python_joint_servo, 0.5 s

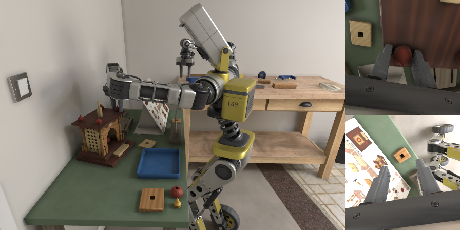R joints 143 62 -123 111 -63 97 127, 370 -294 308, 0 0 -100, -99 -12 0, 42. L joints 104 44 -98 88 -80 92 -44, 494 230 218, 0 0 -100, 100 4 0, 34. Torso joints 365. Base. Camera -297 997 633, 47 -79 -39, -86 -51 0
right.servo_j([2.494, 1.081, -2.145, 1.936, -1.104, 1.686, 2.209])
right.gripper.move(0.042)
left.servo_j([1.822, 0.762, -1.716, 1.531, -1.391, 1.610, -0.771])
left.gripper.move(0.034)
torso.move(0.365)
base.move(0.000, 0.000, 0.000)

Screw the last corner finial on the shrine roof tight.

left.servo_j([1.859, 0.756, -1.771, 1.532, -1.366, 1.582, 0.416])
